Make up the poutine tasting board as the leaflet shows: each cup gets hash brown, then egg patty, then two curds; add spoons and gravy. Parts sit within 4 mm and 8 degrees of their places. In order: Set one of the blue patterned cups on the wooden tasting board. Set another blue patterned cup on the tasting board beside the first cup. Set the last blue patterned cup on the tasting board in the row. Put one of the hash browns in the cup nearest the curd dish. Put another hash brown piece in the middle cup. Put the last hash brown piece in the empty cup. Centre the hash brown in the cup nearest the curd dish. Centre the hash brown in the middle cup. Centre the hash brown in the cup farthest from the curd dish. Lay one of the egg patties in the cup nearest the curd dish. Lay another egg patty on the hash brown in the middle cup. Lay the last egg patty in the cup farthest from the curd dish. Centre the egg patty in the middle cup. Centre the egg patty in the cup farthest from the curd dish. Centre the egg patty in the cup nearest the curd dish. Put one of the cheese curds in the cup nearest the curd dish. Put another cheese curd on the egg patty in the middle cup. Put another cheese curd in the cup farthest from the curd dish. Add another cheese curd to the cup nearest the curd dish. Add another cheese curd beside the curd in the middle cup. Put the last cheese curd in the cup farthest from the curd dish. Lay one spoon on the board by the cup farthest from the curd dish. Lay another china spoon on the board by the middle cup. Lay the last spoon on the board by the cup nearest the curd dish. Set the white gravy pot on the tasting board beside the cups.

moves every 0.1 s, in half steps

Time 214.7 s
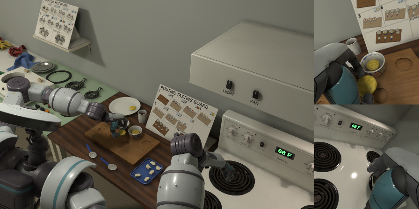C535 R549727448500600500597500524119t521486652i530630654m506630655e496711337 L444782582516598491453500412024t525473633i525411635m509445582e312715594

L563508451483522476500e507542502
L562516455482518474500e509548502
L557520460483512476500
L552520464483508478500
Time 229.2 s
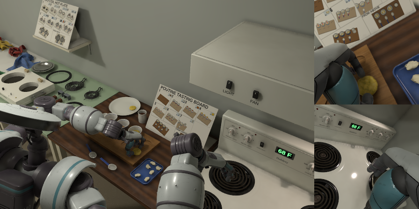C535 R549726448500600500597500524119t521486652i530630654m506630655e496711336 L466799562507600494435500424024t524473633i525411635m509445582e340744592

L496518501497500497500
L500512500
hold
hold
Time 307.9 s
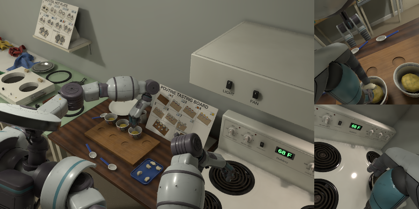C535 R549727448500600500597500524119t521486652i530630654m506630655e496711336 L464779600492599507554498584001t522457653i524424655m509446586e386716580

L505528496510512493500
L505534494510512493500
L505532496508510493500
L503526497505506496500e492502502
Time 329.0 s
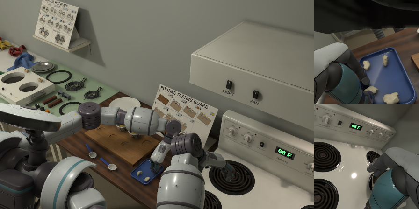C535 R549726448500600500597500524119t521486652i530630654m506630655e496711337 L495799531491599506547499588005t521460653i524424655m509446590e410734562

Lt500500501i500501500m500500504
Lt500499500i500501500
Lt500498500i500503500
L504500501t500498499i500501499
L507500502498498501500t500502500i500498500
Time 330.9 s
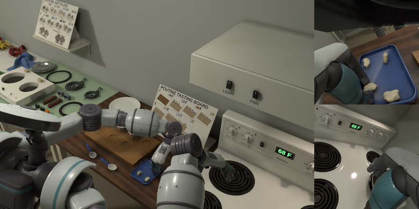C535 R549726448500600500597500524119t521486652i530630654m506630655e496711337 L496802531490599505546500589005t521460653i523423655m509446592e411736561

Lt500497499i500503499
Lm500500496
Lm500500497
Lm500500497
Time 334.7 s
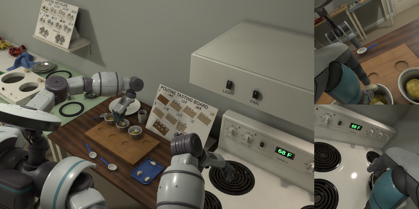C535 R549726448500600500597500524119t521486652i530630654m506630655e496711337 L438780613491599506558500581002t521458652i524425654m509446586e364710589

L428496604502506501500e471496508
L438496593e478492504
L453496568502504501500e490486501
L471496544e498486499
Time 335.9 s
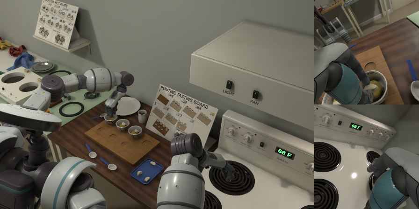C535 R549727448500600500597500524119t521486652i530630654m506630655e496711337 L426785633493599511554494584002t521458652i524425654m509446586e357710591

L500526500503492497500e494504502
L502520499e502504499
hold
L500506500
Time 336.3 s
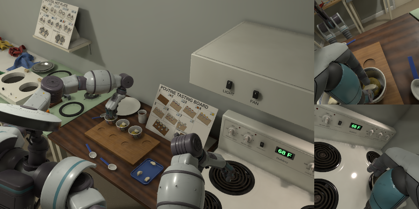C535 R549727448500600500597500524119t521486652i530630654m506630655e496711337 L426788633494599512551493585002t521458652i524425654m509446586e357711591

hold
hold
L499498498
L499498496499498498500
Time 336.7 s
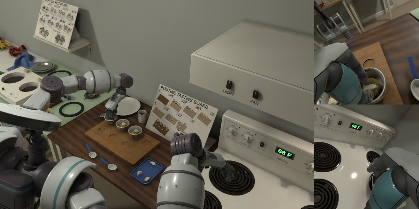C535 R549726448500600500597500524119t521486652i530630654m506630655e496711337 L426788632494599512551493585002t521458652i524425654m509446586e356711591

L499498496t500501500i500499500
L499500498500500500500
L500498500
L500492500i500499500m500500501
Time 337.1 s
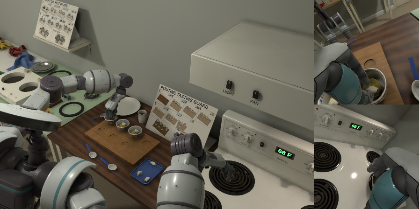C535 R549727448500600500597500524119t521486652i530630654m506630655e496711337 L425787632494599512551493586003t521458652i524424654m509446586e355711591

L500472500t500502500i500498500m500500503
L500452500t500503501
L503434495500498500500m500500503e499464496
L510430485500492500500m500500503e501462496
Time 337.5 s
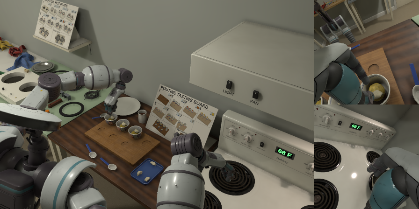C535 R549726448500600500597500524119t521486652i530630654m506630655e496711337 L426779632494599512551493586006t521461653i524423654m509446589e355707591

L530448460498480501500e505476494
L550478435498468501500m500500503e510494497
L567504416498458501500e514502498
L576522403496452499500m500500502e510510499
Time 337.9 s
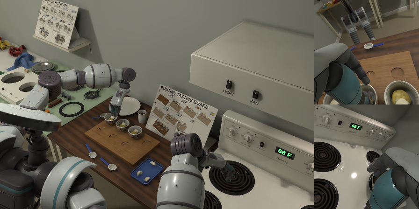C535 R549727448500600500597500524119t521486652i530630654m506630655e496711337 L437773617491599510527493596007t521462653i524422654m509446592e356703590

L579526398496450499500e508514500
L579528398496450499500e506518500
L579526398495450497500e506512500
L577528399495450497500e504512501
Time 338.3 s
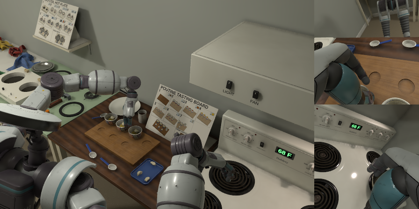C535 R549726448500600500597500524119t521486652i530630654m506630655e496711337 L454778595487599504491494599007t521462653i524422654m509446593e359706590

L577526399494450495500e504506501
L578528396494448495500e500506500
L578526396496448495500e503522503
L576526397496450495500e503530503
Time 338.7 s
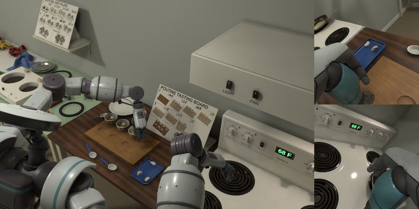C535 R549727448500600500597500524119t521486652i530630654m506630655e496711337 L470784573488599498455496589007t521462653i524422654m509446593e361707589

L576528397496450495500e512516499
L577524399496450495500e521490492
L572526404496452495500e530478487
L564524413498456494500e531472485
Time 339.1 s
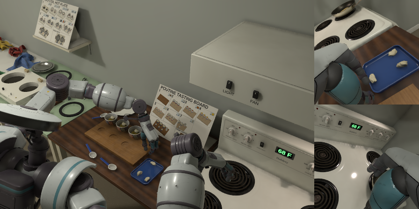C535 R549727448500600500597500524119t521486652i530630654m506630655e496711337 L486789553490599493427498568007t521462653i524422654m509446593e367706587

L547516434498468494500e525476486
L531512456498480494500e516480489
L515506479499490496500
hold
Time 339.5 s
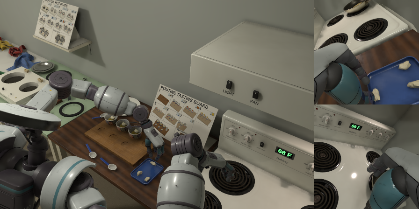C535 R549727448500600500597500524119t521486652i530630654m506630655e496710336 L492791544493599491418499558007t521462653i524422654m509446593e372701584

L500504500499498498500
hold
hold
L499506498500502500500t500503500i499497500
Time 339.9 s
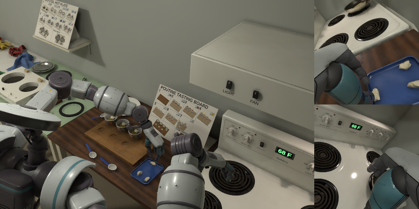C535 R549727448500600500597500524119t521486652i530630654m506630655e496710336 L492791544494599491418500557007t521462653i524422654m509446593e372701585

L498512499t501506500i499494500
L498514501500502500500t500509500i498491500
L498512501t500509500i499491500
L500514500500502500500
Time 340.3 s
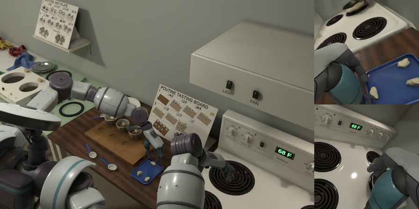C535 R549727448500600500597500524119t521486652i530630654m506630655e496710336 L492794544493599491419500558021t521471653i522413654m509446593e372703585

L499514498
L499514498500502500500
L500514500
L500516500
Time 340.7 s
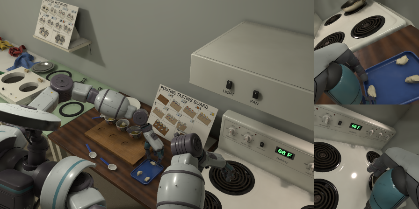C535 R549727448500600500597500524119t521486652i530630654m506630655e496710336 L492797544493599491420500559023t521473653i522411654m509446593e372706585

L498518501500502500500
L498520501e506510500
L500520500
hold
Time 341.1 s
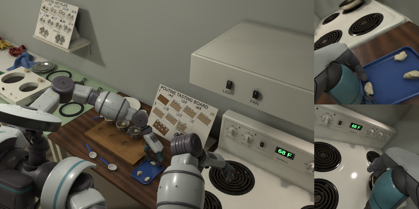C535 R549727448500600500597500524119t521486652i530630654m506630655e496711337 L491801544493599491420500560024t521473653i522411654m509446593e373709585

L500502500
hold
hold
Lt501498500i500501500
Lt500494500i500504500
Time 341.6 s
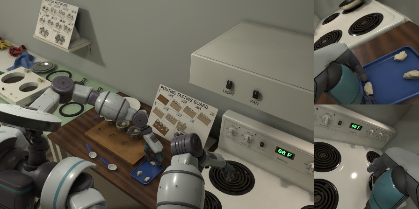C535 R549726448500600500597500524119t521486652i530630654m506630655e496711337 L491802544493599491420500560023t521472653i522411654m509446593e373709585

hold
Li500504500
Lt500498500i500504500
Lt501500500i500501500m500500499
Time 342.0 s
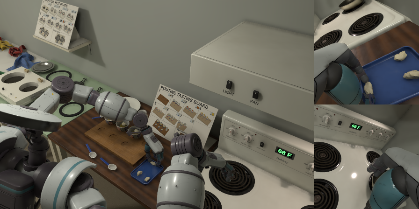C535 R549727448500600500597500524119t521486652i530630654m506630655e496711337 L491802544493599491420500560015t521467653i523416655m509446593e373709585

Lt500499500m500500498
Li500502500m499500500
Li500501500
Lm500500499
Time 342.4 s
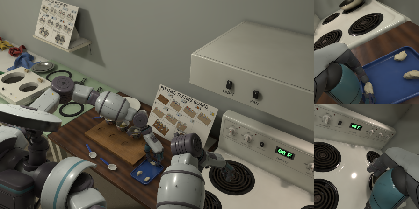C535 R549727448500600500597500524119t521486652i530630654m506630655e496711337 L491802544493599491420500560015t521466653i523417655m508446592e373709585

Lt500499500i500501500
hold
L499500498m500500499
L496500493t500499500i500502500m500500499
L488500487
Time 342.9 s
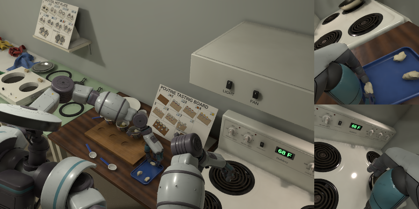C535 R549727448500600500597500524119t521486652i530630654m506630655e496711337 L491801544493599491420500560014t521466653i523417655m509446590e373708585

L484500482t500498500
L484500480
L484500482
L487500485e498486499
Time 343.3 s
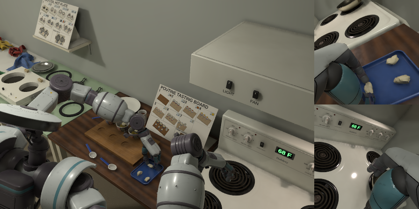C535 R549727448500600500597500524119t521486652i530630654m506630655e496711337 L487802539493599491420500560013t521465653i523417655m509446590e371706586

L491500490
hold
Li500502500m500500501
hold
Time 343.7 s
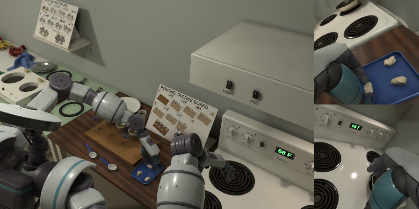C535 R549727448500600500597500524119t521486652i530630654m506630655e496711337 L486801538493599491420500560012t521465653i523418655m509446590e371705586

Li500501500
Lm500500499
Lt500501500i500499500m500500499
hold
Lt500502500i500498500
Li500498500
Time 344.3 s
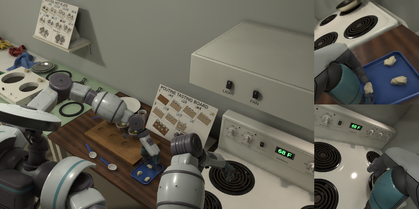C535 R549727448500600500597500524119t521486652i530630654m506630655e496711337 L486801538493599491420500560014t521466653i523417655m509446590e371705586

Lt500502500
Lm500500501
Lm500500502
Le493522506
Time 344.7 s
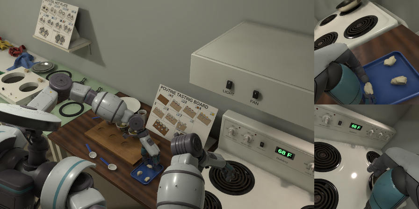C535 R549726448500600500597500524119t521486652i530630654m506630655e496711337 L486801538493599491420500560016t521468653i523416655m509446591e371705586

Lm500500502e487546512
L500502500e483556513
Le482556511
Le484558509
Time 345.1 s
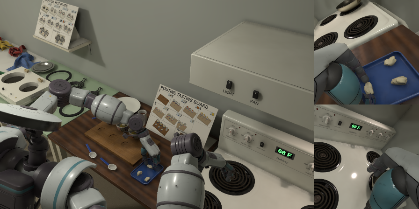C535 R549726448500600500597500524119t521486652i530630654m506630655e496711337 L486801538493599491420500560016t521468653i523416655m509446592e367715588

Le485562506
Le485564504
Le486566502
Le488566501
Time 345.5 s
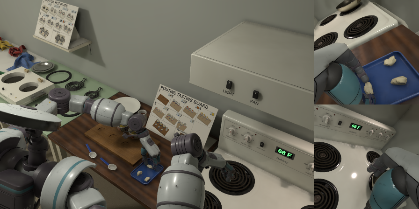C535 R549727448500600500597500524119t521486652i530630654m506630655e496711336 L487801538493599491420500560016t521468653i523416655m509446592e364729589

Le491570496
Le492572494
L500494500e494556493
L499478498e497522497
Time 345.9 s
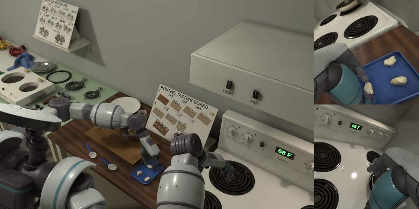C535 R549727448500600500597500524119t521486652i530630654m506630655e496711337 L486801538493599491420500560016t521468653i523416655m509446592e362743588

L502454499500494500500e497484503
L500446500500482500500e490462509
L498454501500468500500e479458512
L499470502500452500500e471452515
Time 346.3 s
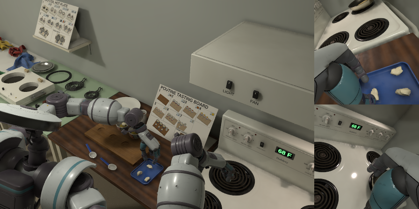C535 R549726448500600500597500524119t521486652i530630654m506630655e496711337 L487790539495599490411500545016t521468653i523416655m509446592e360737590

L498488501498438501500e470464513
L496502499498432501500e473518506
L498504501500430500500e480558497
L498508501502426499500
